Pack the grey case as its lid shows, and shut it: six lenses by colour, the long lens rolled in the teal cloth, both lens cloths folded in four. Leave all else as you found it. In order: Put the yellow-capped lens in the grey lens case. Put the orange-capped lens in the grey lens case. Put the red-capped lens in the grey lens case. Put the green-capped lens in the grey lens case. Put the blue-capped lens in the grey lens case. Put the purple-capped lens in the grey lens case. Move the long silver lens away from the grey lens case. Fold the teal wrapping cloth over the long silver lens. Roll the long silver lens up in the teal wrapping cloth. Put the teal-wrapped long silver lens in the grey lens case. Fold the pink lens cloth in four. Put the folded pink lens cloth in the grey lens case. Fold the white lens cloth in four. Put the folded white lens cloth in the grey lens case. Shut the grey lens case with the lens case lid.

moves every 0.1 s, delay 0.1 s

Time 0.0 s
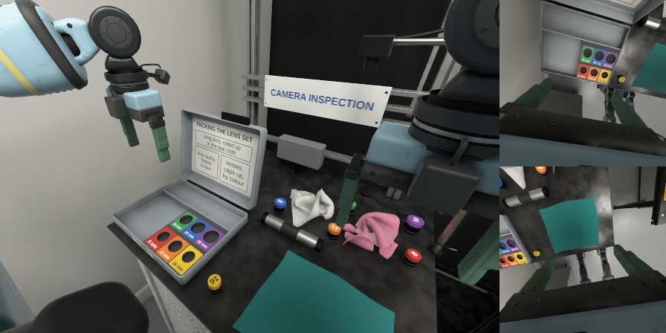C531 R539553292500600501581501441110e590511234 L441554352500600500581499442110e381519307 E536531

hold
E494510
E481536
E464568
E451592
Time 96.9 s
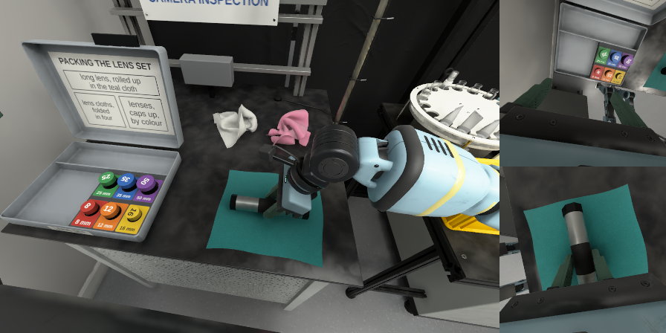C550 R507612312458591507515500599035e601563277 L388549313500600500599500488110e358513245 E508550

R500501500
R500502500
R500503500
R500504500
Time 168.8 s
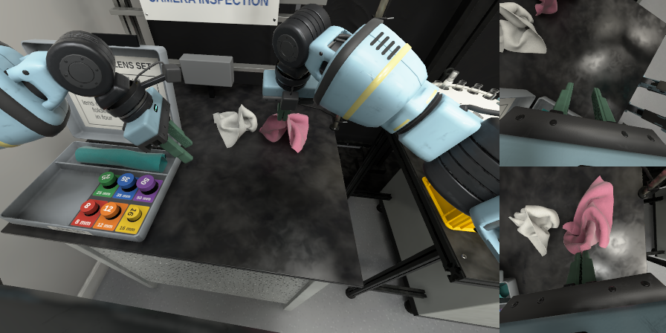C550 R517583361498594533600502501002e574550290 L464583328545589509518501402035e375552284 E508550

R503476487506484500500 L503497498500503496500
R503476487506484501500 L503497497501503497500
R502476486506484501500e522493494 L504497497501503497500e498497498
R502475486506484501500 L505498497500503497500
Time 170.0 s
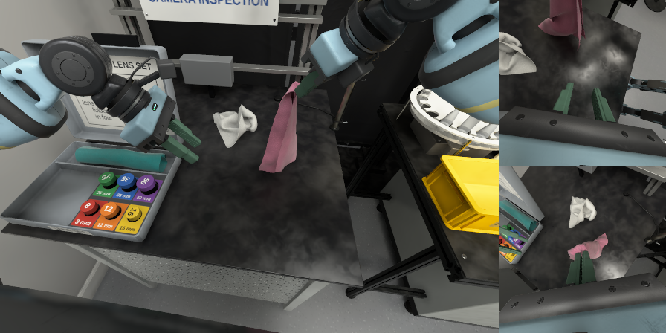C550 R521554341461582541574502567002e599548281 L470580325558581502503500400035e374553283 E508550

R503484480503483504500 L505497498500503497500
R504484480502483504500 L505497498500504497500
R504484479502483504500 L505497498500504497500
R504484479503483504500e510500493 L506496498500503497500
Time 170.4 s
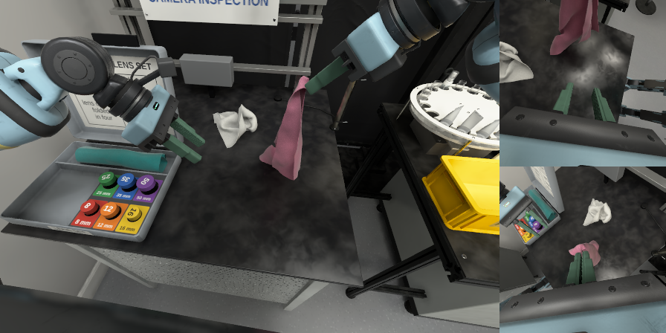C550 R523547332447578533555503584002e604549278 L472578324562579499498500400035e375554284 E508550

R504484479503484505500e510500493 L506497497500503497500
R504484479503484505500 L505497497500503497500
R504486481502485503500 L504497498500503498500
R503487484502487503500 L504497499500503498500
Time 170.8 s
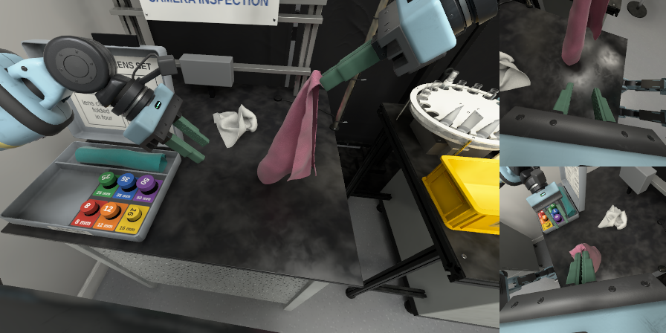C550 R525539323435573522533501594002e607549276 L474577323565576496494500400035e375554284 E508550

R502491489501491502500 L503498499
R501496493501494501500 L502499499500501499500
R500497497
R500499499
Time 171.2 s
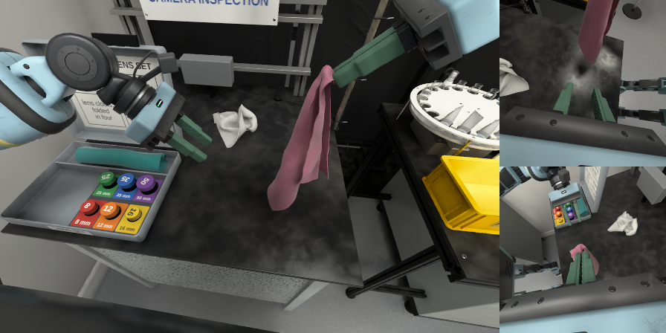C550 R525536318431571515521500598002e608550275 L475576322566575495491501400035e376555285 E508550

hold
hold
hold
hold
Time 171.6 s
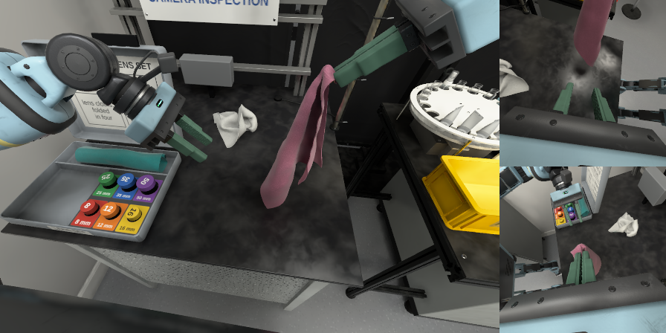C550 R525536318431571515521500598002e608549275 L475576322566575495491501400035e376555285 E508550

hold
hold
hold
hold
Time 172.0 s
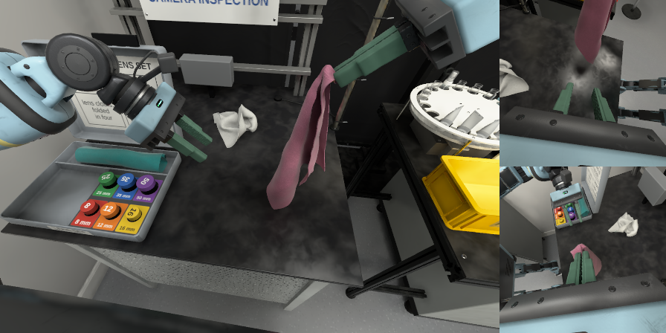C550 R525536318431571515521500598002e608549275 L475576322566575495491501400035e376555285 E508550

hold
hold
hold
hold
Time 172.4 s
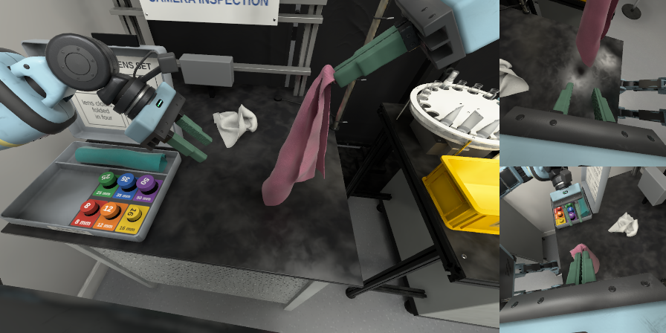C550 R525536318431571515521500598002e608549275 L475576322566575495491501400035e376555285 E508550

hold
hold
hold
hold
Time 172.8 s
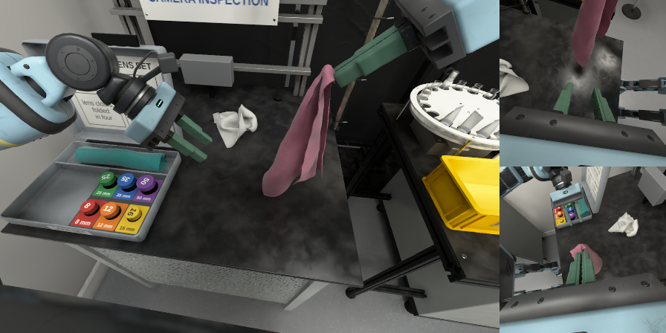C550 R525536318431571515521500598002e608549275 L475576322566575495491501400035e376555285 E508550

hold
hold
hold
hold
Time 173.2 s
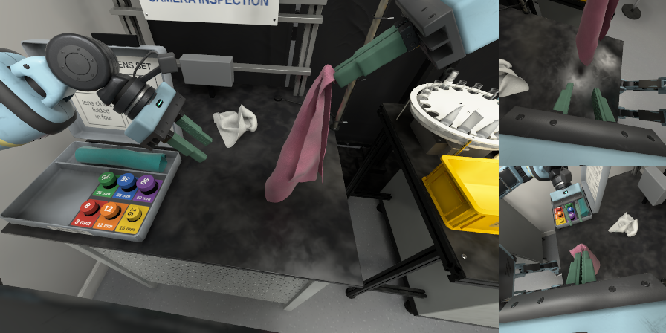C550 R525536318431571515521500598002e608549275 L475576322566575495491501400035e376555285 E508550

hold
hold
hold
hold
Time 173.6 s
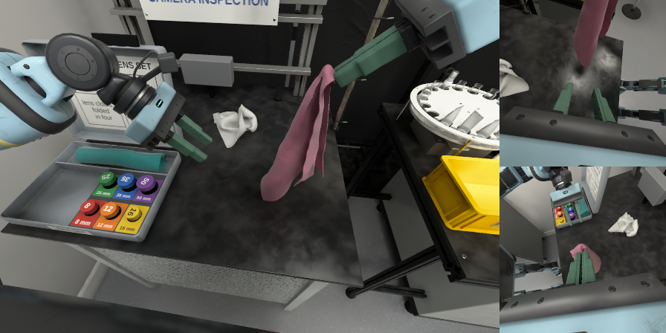C550 R525536318431571515521500598002e608549275 L475576322566575495491501400035e376555285 E508550

hold
hold
hold
hold
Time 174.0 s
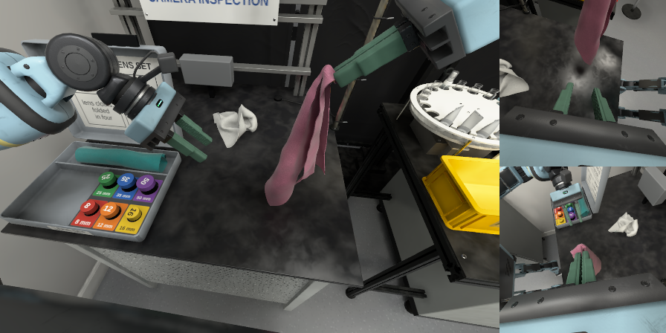C550 R525536318431571515521500598002e608549275 L475576322566575495491501400035e376555285 E508550

hold
hold
hold
hold
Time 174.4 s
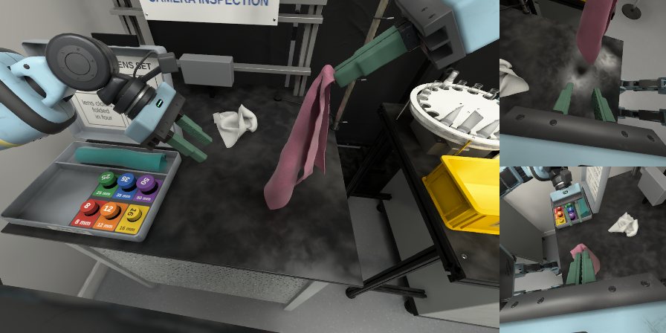C550 R525536318431571515521500598002e608549275 L475576322566575495491501400035e376555285 E508550

hold
hold
hold
hold
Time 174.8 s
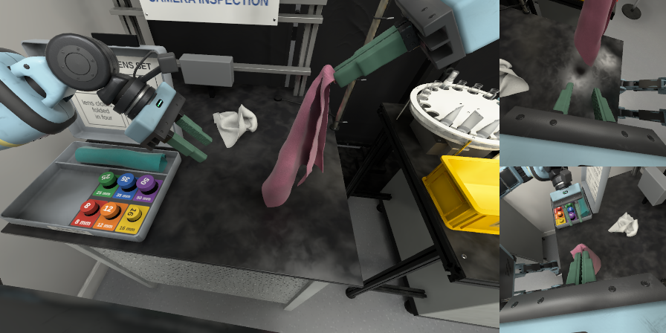C550 R525536318431571515521500598002e608549275 L475576322566575495491501400035e376555285 E508550

hold
hold
hold
hold
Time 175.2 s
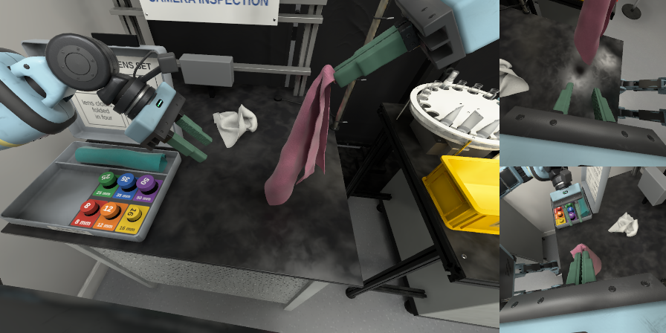C550 R525536318431571515521500598002e608549275 L475576322566575495491501400035e376555285 E508550

hold
hold
hold
hold
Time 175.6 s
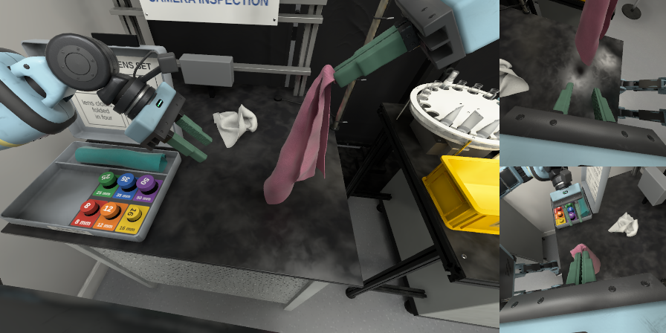C550 R525536318431571515521500598002e608549275 L475576322566575495491501400035e376555285 E508550

hold
hold
hold
hold
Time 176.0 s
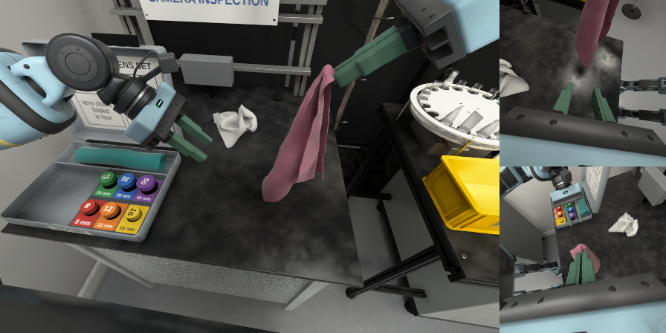C550 R525536318431571515521500598002e608549275 L475576322566575495491501400035e376555285 E508550

hold
hold
hold
hold
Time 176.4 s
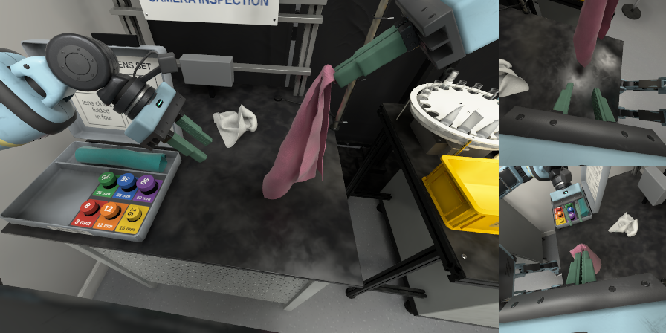C550 R525536318431571515521500598002e608549275 L475576322566575495491501400035e376555285 E508550

hold
hold
hold
hold
